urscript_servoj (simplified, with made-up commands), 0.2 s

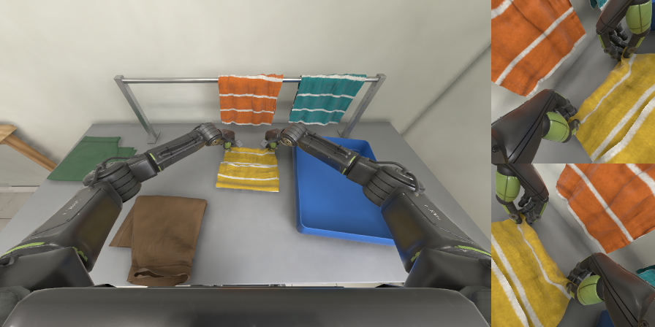R joints 59 27 -71 72 41 -48 31, 633 -114 38, 8 0 -100, 94 34 8, 0, tips 18 45 122, 22 59 126, 4 57 125, -12 52 122, -27 54 109. L joints 60 21 -74 69 39 -49 34, 634 76 35, 8 1 -100, -94 34 -7, 0, tips 17 -44 122, 22 -58 125, 4 -55 124, -12 -52 122, -28 -54 110. Torso joints 430. Base. Head 0 52. Camera 100 0 612, 61 0 -79, 0 -100 0
right: servoj([1.0261, 0.4687, -1.2459, 1.2616, 0.7172, -0.8332, 0.5445])
right: rq_move(255)
right: set_thumb([0.018, 0.045, 0.122])
right: set_index([0.022, 0.059, 0.126])
right: set_middle([0.004, 0.057, 0.125])
right: set_ring([-0.012, 0.052, 0.122])
right: set_little([-0.027, 0.054, 0.109])
left: servoj([1.0556, 0.3752, -1.2936, 1.2078, 0.6817, -0.8563, 0.6015])
left: rq_move(255)
left: set_thumb([0.017, -0.044, 0.122])
left: set_index([0.022, -0.058, 0.125])
left: set_middle([0.004, -0.055, 0.124])
left: set_ring([-0.012, -0.052, 0.122])
left: set_little([-0.028, -0.054, 0.110])
set_torso([0.430])
set_base([0.000, 0.000, 0.0000])
set_head([0.0004, 0.9085])

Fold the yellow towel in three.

right: set_thumb([0.017, 0.058, 0.116])
right: set_index([0.020, 0.045, 0.120])
right: set_middle([0.004, 0.053, 0.123])
left: servoj([1.0559, 0.3742, -1.2939, 1.2054, 0.6838, -0.8559, 0.5986])
left: set_thumb([0.018, -0.059, 0.116])
left: set_index([0.021, -0.045, 0.120])
left: set_middle([0.005, -0.051, 0.123])
left: set_ring([-0.012, -0.051, 0.122])
left: set_little([-0.028, -0.053, 0.110])
